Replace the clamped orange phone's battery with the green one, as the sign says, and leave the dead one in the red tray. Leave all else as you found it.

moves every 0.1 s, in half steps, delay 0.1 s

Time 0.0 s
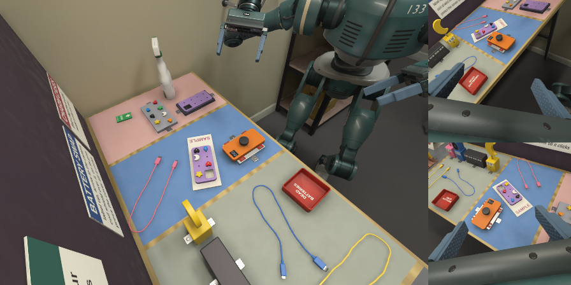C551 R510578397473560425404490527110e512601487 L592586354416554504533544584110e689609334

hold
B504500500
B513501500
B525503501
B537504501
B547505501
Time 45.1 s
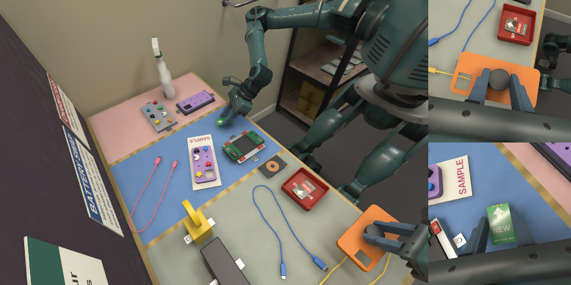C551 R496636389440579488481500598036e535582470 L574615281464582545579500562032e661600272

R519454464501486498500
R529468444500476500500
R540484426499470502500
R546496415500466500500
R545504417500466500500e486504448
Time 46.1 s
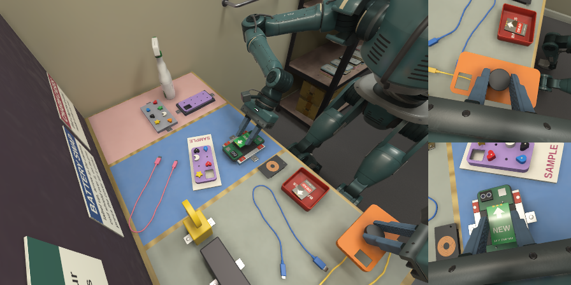C551 R513632359451580464442501581036e530582453 L574615281464582545579500562032e661600273

R501508498
hold
hold
R499502502
hold
R499504502
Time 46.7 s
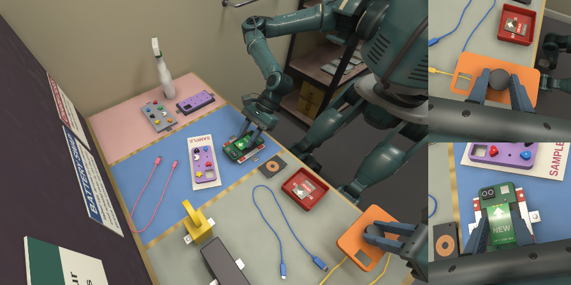C551 R513633358451580464441500581036e530584453 L574615281464582545579500562032e661600273

R499506502
R499510502
R500510500
R500512500
R500516500
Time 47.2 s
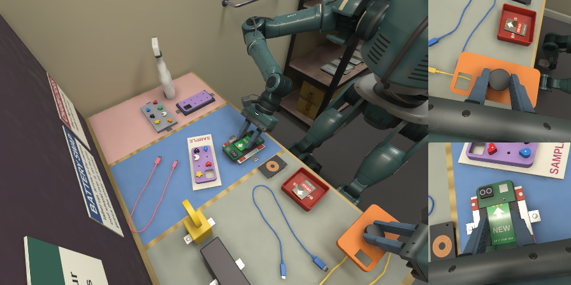C551 R513635358451579464441500581036e530584453 L574615281464582545579501562032e661600273

R500516500
R502516501
hold
hold
R502510501501500498513
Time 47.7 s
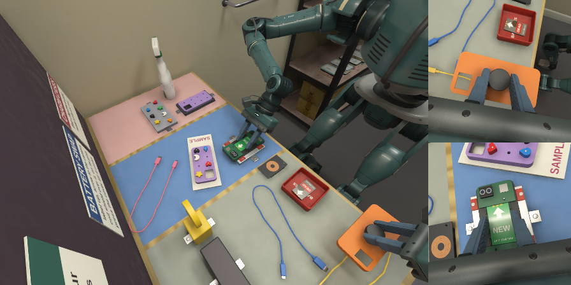C551 R513636358450579464441500581036e530585453 L574615281464582545579501562032e661600273

R500504500
R500500500
R497500503
R498500501501500498500
hold
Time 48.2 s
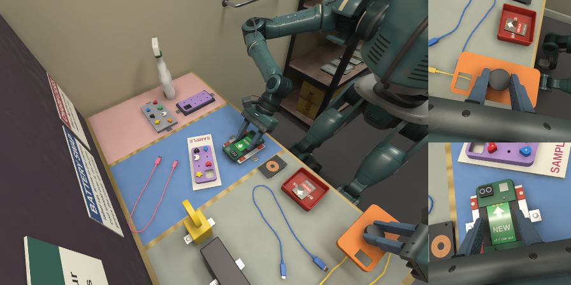C551 R513636358451579464441500581049e530585453 L574615281464582545579500562032e661600272

hold
hold
R503490497
R509480490500500500515
R523474478
R538474461
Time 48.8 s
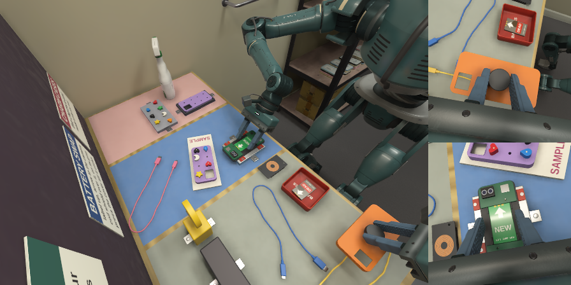C551 R514634358451580464441500581052e530584452 L574615281464582545579501562032e661600272

R556482445e494496427
R567494434
R564500437
R555502447
R538502463
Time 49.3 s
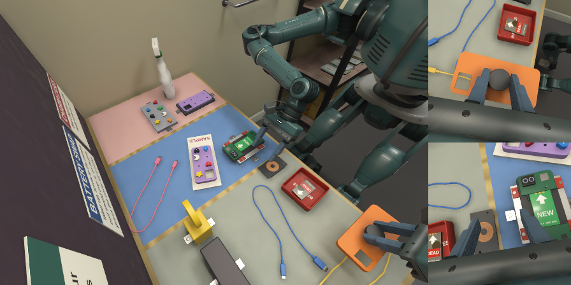C551 R529630343451580464441500581064e529585434 L574615281464582545579500562032e661600272

R523502478499502502500
hold
R502500499500500500500
hold
R500500500
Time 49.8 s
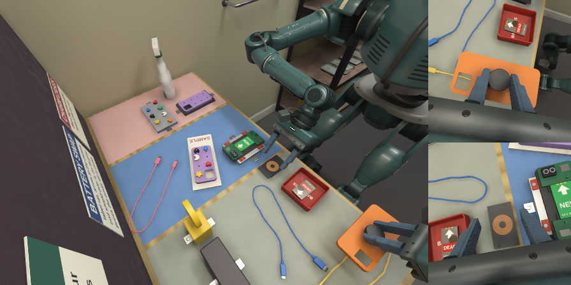C551 R535630337450579465442500581064e531586426 L574615281464582545579501562032e661600272

hold
R500506500
R501514498
R501524498
R501530498
R500528500
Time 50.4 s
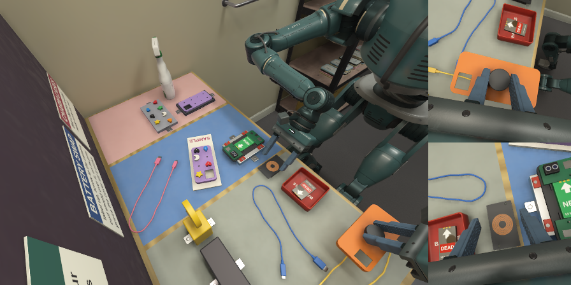C551 R535633337451579465442500581064e531588426 L574615281464582545579500562032e661600272

R500524500
R500520500
R500516500
R500510500
R500506500
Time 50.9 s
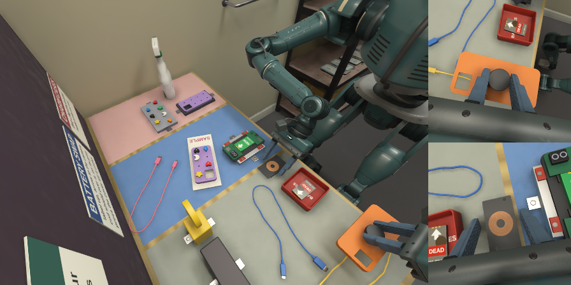C551 R534640337451579465442500581064e532591426 L574615281464582545579500562032e661600272

R500504500
hold
hold
R500500500500500500484
hold
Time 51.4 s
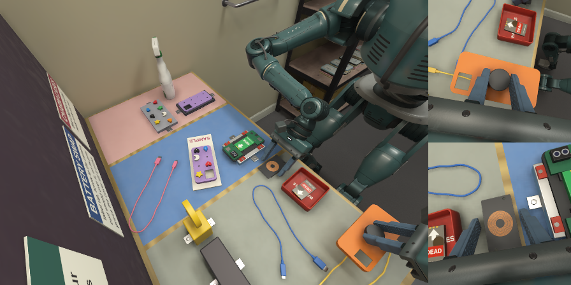C551 R534641337450579465442500581064e532592426 L574615281464582545579500562032e661600272

hold
hold
R500500500500500500497
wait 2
R500486500
R499470502e494478500
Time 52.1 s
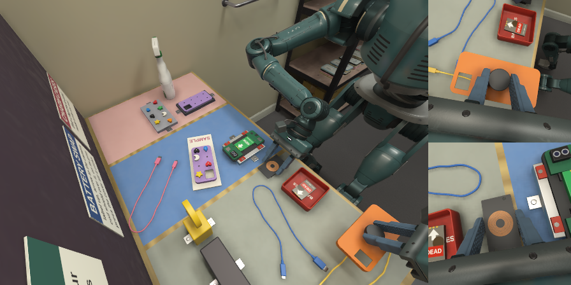C551 R534640337451579465442500581050e532592426 L574615281464582545579500562032e661600272

R490456507
R478450519
R460456538501500498500
R444472555
R435490566
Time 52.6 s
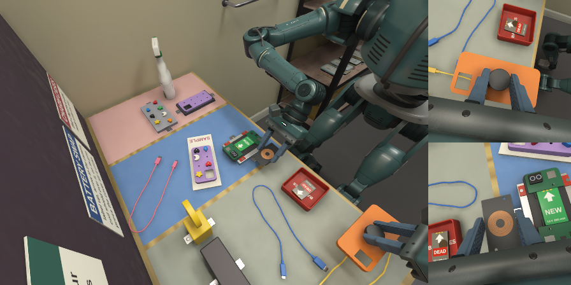C551 R528629343451580465442500581050e529585432 L574615281464582545579500562032e661600273

R432502568
R444514555
R462524539
R479524521
R491518508e501500511
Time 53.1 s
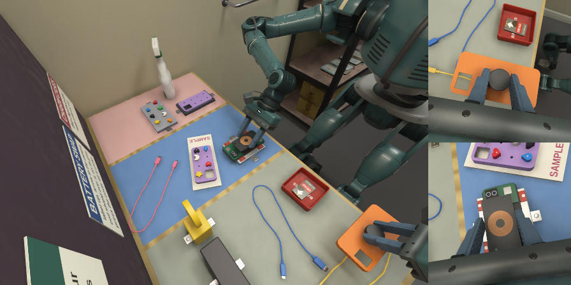C551 R514632358451580465442500581050e530584451 L574615281464582545579500562032e661600273

R498510501e499498502
Re498494499
hold
hold
hold
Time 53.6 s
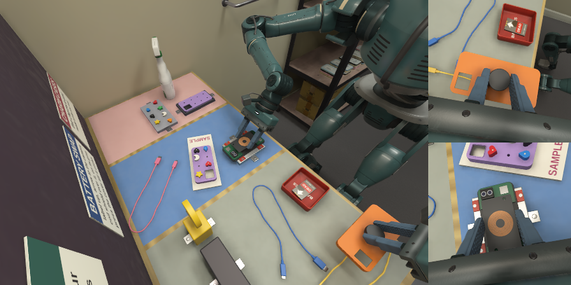C551 R513633358451580465442500581050e530583452 L574615281464582545579500562032e661601272

hold
R500500500501498498500
R500502500
R499504502
R500508500
R500510500
R500510500
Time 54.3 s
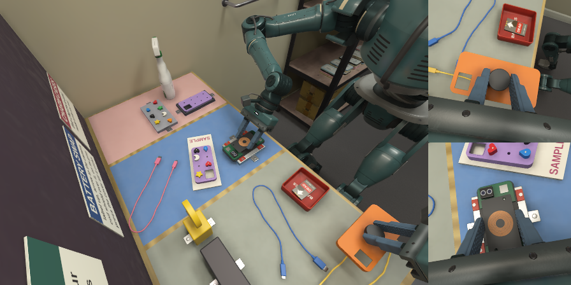C551 R513634358452580465441500581050e530583453 L574615281464582545579501562032e661600272

R500508500
R500506500
hold
hold
R500502500502500501512
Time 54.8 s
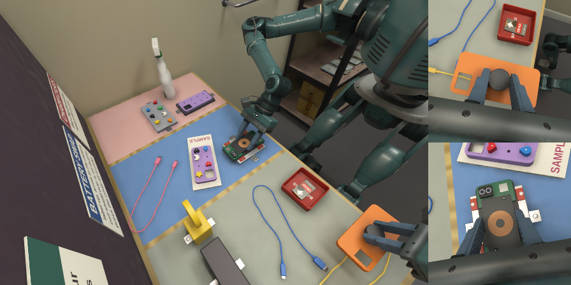C551 R513636358452580464441500581050e530584453 L574615281464582545579501562032e661600272

hold
hold
hold
hold
hold
R500490500 L493500508
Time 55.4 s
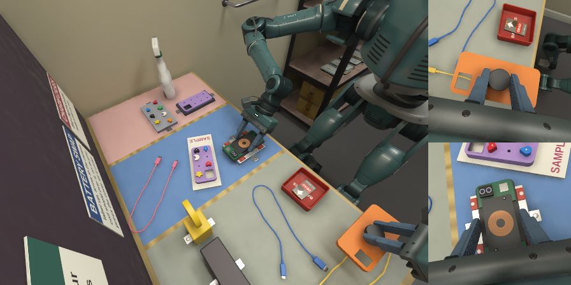C551 R513636358451580465441499581062e530584452 L574615281464582545579500562032e661601272

R499478502 L484502518
R491460508498498499500 L471502535
R482448520498496499500 L460502553
R468450537499492502500 L446502570
R456456552499490502500 L437506581
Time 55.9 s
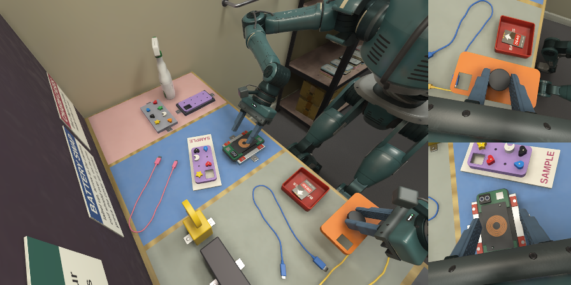C551 R510626362452580463439500579062e530580456 L567616290465582545579500562032e655602274

R445464565498488501500 L433506587
R437468571495486503500 L433504587501500502500
R437472573497486503500 L433504587e431512536
R441472568497488503500 L434504585e428510541
R450476558497490503500 L432504584
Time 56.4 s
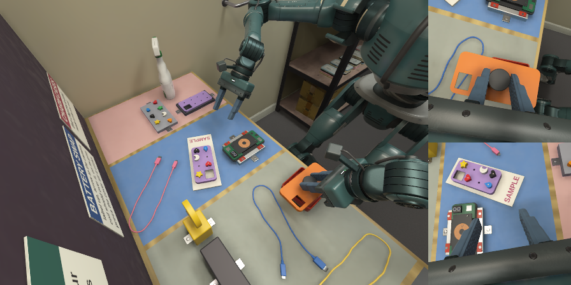C551 R495617380455578456430500572062e537574476 L548617314464582546579500562032e637605281

R461482547499490502500 L434506585499500502500
R472486531499494502500 L433506587
R482492518 L434504585
R493498508500498500500 L434504585
L434504585
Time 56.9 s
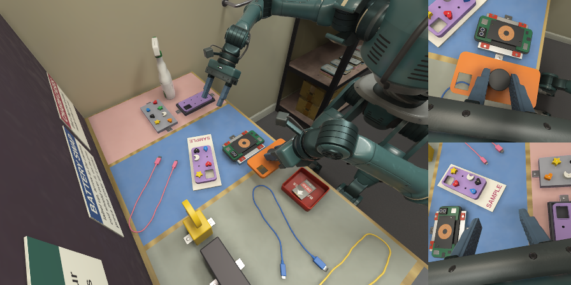C551 R487613390457576452426500567062e542572485 L530619338464582546579500561032e618604294

L435508581499500502500
L441512574e452488565
L454522557501500502500
L467532540
L484540520
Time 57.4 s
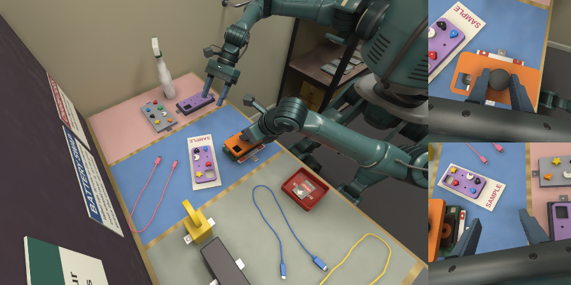C551 R487613390457577452426500567062e542572485 L515623358464581546579501561032e604600311

L494538507
L500526500
L500514500
L501506498
hold
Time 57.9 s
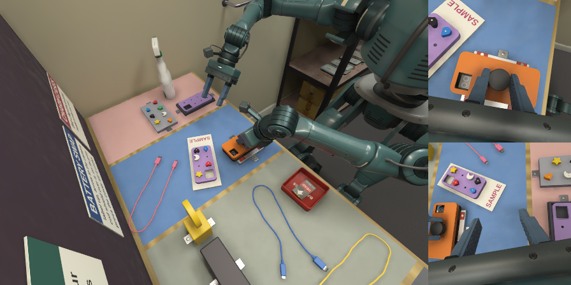C551 R487613390457577452426500567062e542572485 L513631360464581546579501561032e604602314

hold
L500500500
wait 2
L502502501
L502506501
L500508500
L500510500
L500512500
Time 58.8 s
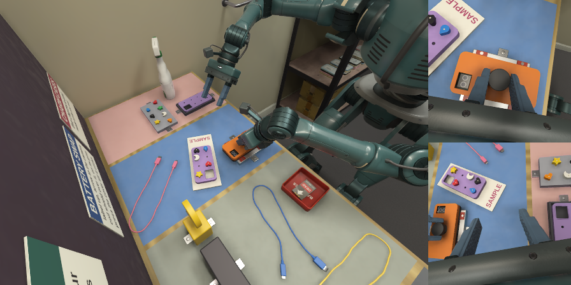C551 R487613390457577452426500567062e542572485 L513632360464581546579501561032e604603314

L500514500
L500522500
L500528500
L501534498
hold
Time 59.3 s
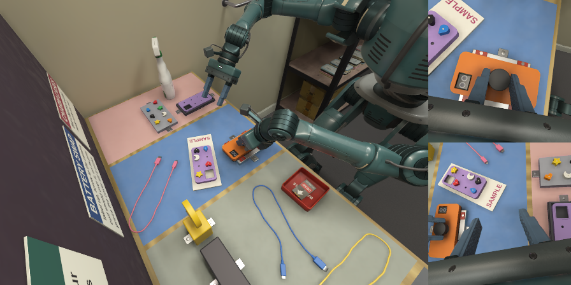C551 R487613390457577452426500567062e542572485 L513632360463580547579501561032e604604314

L501530498
L501520498
L501510498
L501504498
L500498500
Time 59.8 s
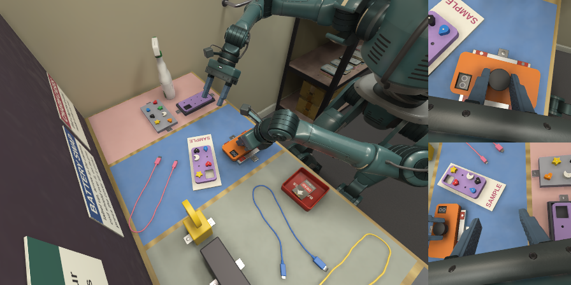C551 R487613390457577452426500567062e542572485 L513632360463580547579501561032e604604314

L500496500
hold
hold
hold
L500496500
L500494500
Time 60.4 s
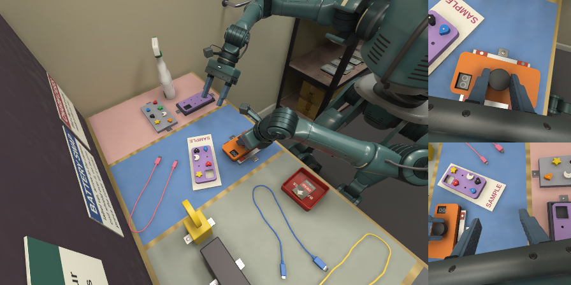C551 R487613390457577452426500567062e542572485 L513632360464581546579501561032e604603314

L500492500
L500492500
hold
hold
hold
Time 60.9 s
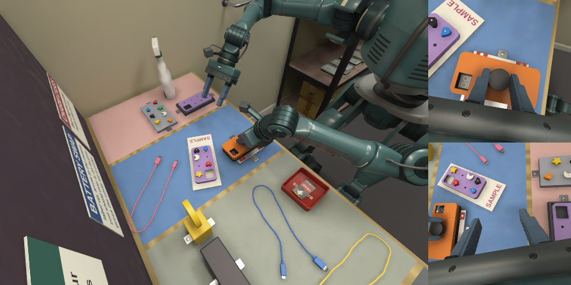C551 R487613390457577452426500567062e542572485 L513630360464581546579501561032e604602314

L500502500
L502504501
L502506501499500502500
L500508500501500502500
L500512500
L501512498
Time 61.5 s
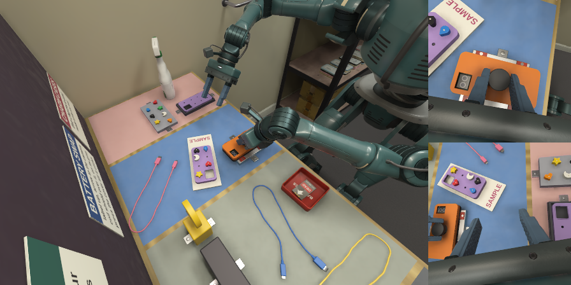C551 R487613390457577452426500567062e542572485 L513632360463580546579501561032e604603314

L500514500
L500520500
L500526500
L500534500
L501540498
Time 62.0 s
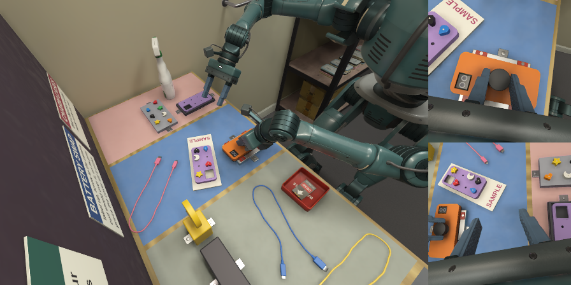C551 R487613390457577452426500567062e542572485 L513632360462579547579502561032e605604314

L502542499
L502538499
L502530499
L502520499
L502510499e495500509
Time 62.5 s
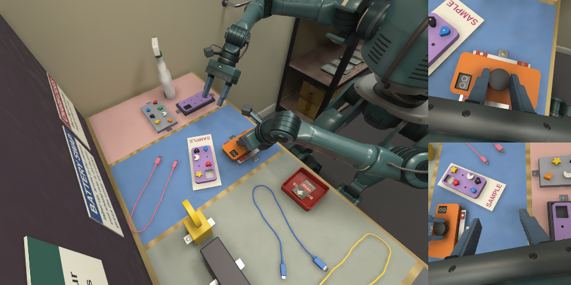C551 R487613390457577452426500567062e542572485 L513632360461579548579502561032e605605313

L502502501
L500498500
L500498500
hold
hold
hold
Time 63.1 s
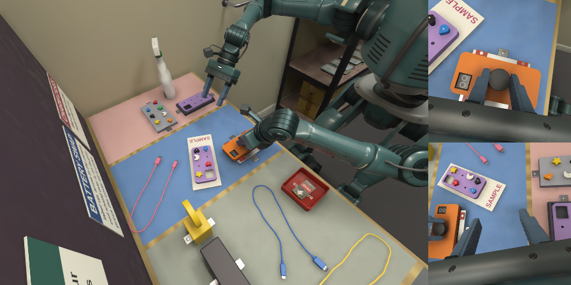C551 R487613390457577452426500567062e542572485 L513632360463580546579501561032e604604314

L500496500
L500492500
L500490500
L500492500
hold
L500498500
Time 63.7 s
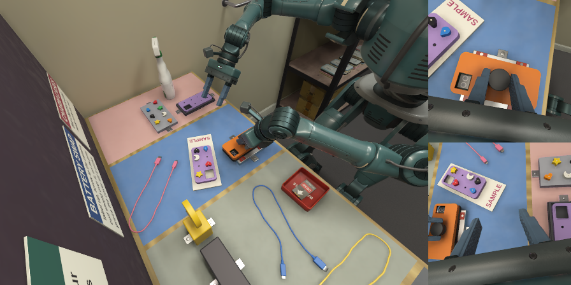C551 R487613390457577452426500567062e542572485 L513631360463580546579501561032e604603314

hold
hold
L501502498
L500504500499500502500
L500508500
L500510500499500502500
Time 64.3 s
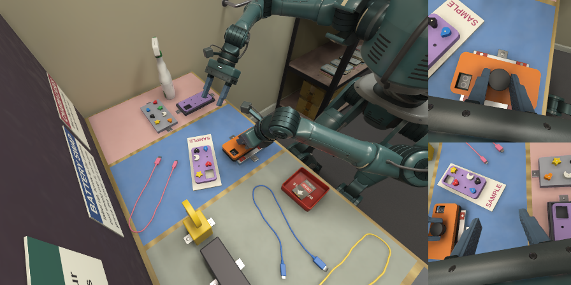C551 R487613390457577452426500567062e542572485 L513631360462580546579502561032e604603314

L500512500
L500512500
L500516500
L500522500500500500500
L500530500
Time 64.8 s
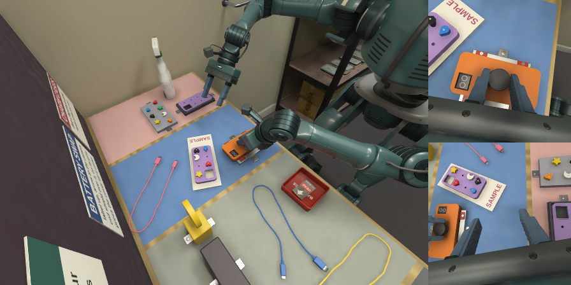C551 R487613390457577452426500567062e542572485 L513633360461579547579503561032e605605314

L501538498
L501542498
L501546498
L501540498
L502532499
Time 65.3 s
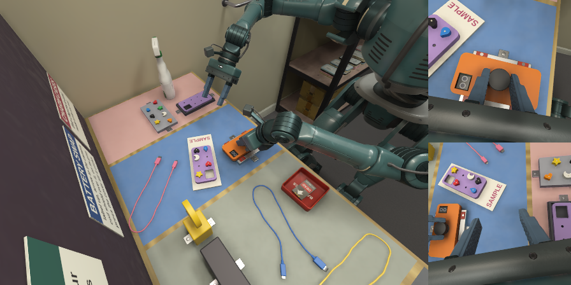C551 R487613390457576452426500567062e542572485 L513633360459578548579504561032e606606314

L502520499
L502510501
L500502500
L500498500
L502496501
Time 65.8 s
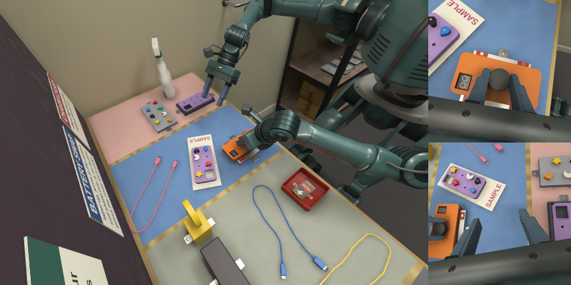C551 R487613390457577452426500567062e542572485 L513632360461580546579503561032e605605314

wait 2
L500500500
L500498500
L500492500
L500482500
L500468500501500502500
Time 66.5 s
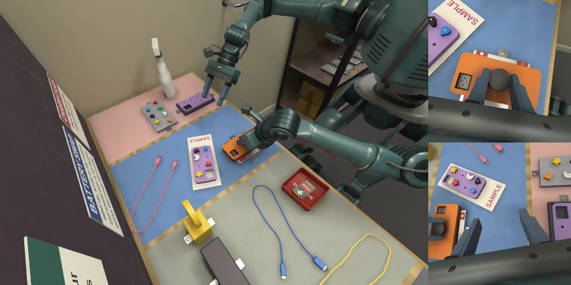C551 R487613390457577452426500567062e542572485 L513631360461580546579503561032e605604313

L500458500
L500464500499500502500
L500478500499500502500
L500488500
hold
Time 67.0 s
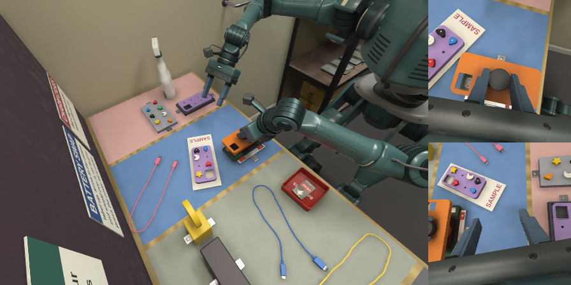C551 R487613390457577452426500567062e542572485 L513623360460579546579504561032e604601312

hold
hold
L500508500
L500514500499498502500
L500524500e509522505
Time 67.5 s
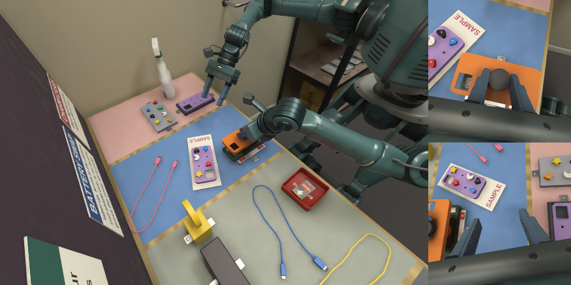C551 R487613390457577452426500567062e542572485 L513623360460579546579504562032e604601312

L500530500499498504500
L498532501
L500526500499500502500
L500518500
L500508500
